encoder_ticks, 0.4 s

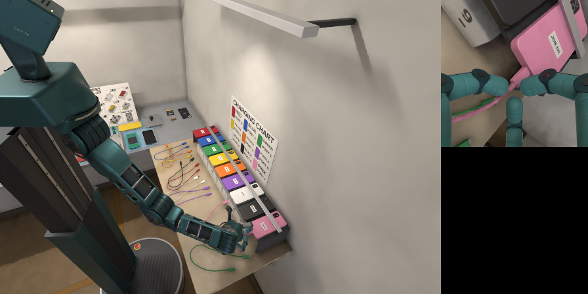R joints 25 31 61 39 -104 4, 605 -83 117, 64 29 -71, 68 -66 33, 15, tips 0 -16 137, 13 8 136, -14 8 137. Torso joints 822. Base. Camera 445 -523 1016, 5 74 -67, 100 -4 3
2331,2402,2739,2490,861,2092,15,0,-16,137,13,8,136,-14,8,137,822,0,0,2048

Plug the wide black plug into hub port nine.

2350,2314,2915,2512,788,2106,16,0,-16,137,13,8,136,-14,8,137,822,0,0,2048
